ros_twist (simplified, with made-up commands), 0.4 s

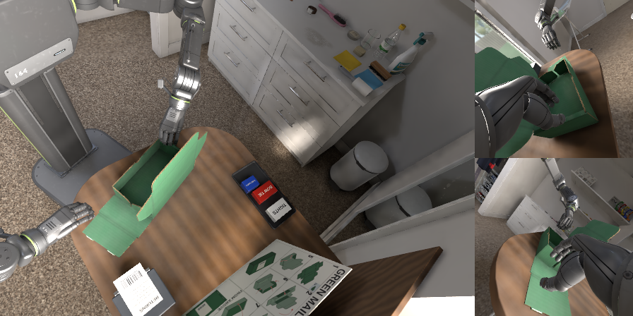R 453 -238 86, 2 42 -91, 5 91 42, 42, tips 12 12 104, 18 67 106, 3 67 105, -11 67 102, -23 69 92. L 473 105 114, 3 -9 -100, -28 95 -9, 22, tips 13 -22 105, 18 -57 105, 4 -57 105, -10 -57 102, -23 -58 92. Base. Camera 797 -266 888, -11 51 -86, 82 54 22

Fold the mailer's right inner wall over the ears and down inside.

right_twist: {linear: {x: 0.000, y: 0.000, z: 0.000}, angular: {x: 0.00, y: 0.00, z: 0.00}}
right_gripper: {position: 0.042}
right_thumb: {thumb_x: 0.000, thumb_y: 0.000, thumb_z: 0.000}
right_index: {index_x: 0.000, index_y: 0.000, index_z: 0.000}
right_middle: {middle_x: 0.000, middle_y: 0.000, middle_z: 0.000}
right_ring: {ring_x: 0.000, ring_y: 0.000, ring_z: 0.000}
right_little: {little_x: 0.000, little_y: 0.000, little_z: 0.000}
left_twist: {linear: {x: -0.036, y: -0.025, z: -0.005}, angular: {x: 0.03, y: 0.03, z: 0.70}}
left_gripper: {position: 0.022}
left_thumb: {thumb_x: 0.000, thumb_y: 0.000, thumb_z: 0.000}
left_index: {index_x: 0.000, index_y: 0.000, index_z: 0.000}
left_middle: {middle_x: 0.000, middle_y: 0.000, middle_z: 0.000}
left_ring: {ring_x: 0.000, ring_y: 0.000, ring_z: 0.000}
left_little: {little_x: 0.000, little_y: 0.000, little_z: 0.000}
cmd_vel: {linear: {x: 0.000, y: 0.000}, angular: {z: 0.000}}
